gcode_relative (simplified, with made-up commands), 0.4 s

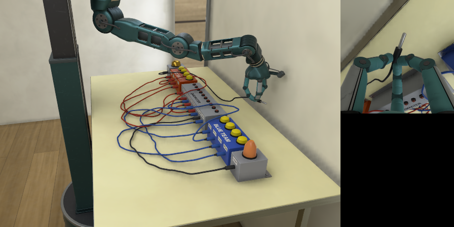R 635 -322 885, 0 0 -100, -95 -30 0, 5, tips 0 -17 152, 7 4 149, -6 3 149. Base. Camera 9 -1398 1417, 21 87 -45, 97 -24 -1

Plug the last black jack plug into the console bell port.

G91 G1 X-0.6 Y-0.7 Z34.9 A0.0 B0.0 C0.0 S25.1
